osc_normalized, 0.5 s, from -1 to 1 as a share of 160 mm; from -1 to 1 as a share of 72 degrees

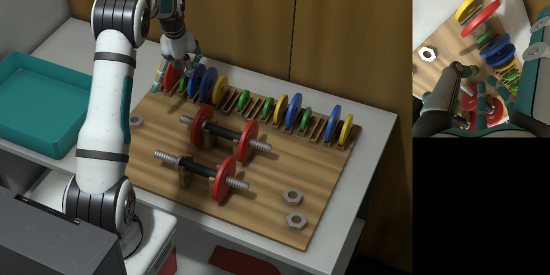R 706 175 187, 20 -1 -98, -1 -100 1, 23, tips 0 -20 146, 113 -37 129, 12 15 147, -12 16 146, -111 -36 131. Base. Camera -482 -537 1354, 60 33 -73, 45 -89 -3

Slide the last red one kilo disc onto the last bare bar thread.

[0.406, 0.438, -0.095, 0.009, 0.000, 0.006, 0.70, 0.000, 0.000, 0.000, 0.000, 0.000, 0.000, 0.000, 0.000, 0.000, 0.000, 0.000, 0.000, 0.000, 0.000, 0.000, 0.000, 0.000, 0.000]
